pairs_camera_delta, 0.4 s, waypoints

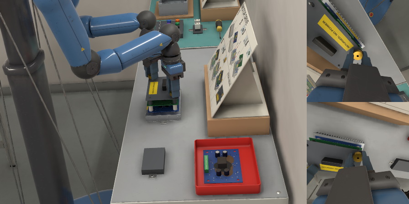R 74 -37 1857, 9 87 49, 34 43 -84, 27. L -6 -107 1995, 9 87 48, -60 -34 72, 27. Base. Camera 987, -9 -87 -49

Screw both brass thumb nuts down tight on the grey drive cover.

R: position x=+0 y=-1 z=+0 rotation rx=+2.5 ry=+24.5 rz=+13.7 grip=+15 | L: position x=+0 y=+0 z=+0 rotation rx=+2.5 ry=+24.1 rz=+13.5 grip=+15 | base forward=+0 left=+0 turn_left=+0.0
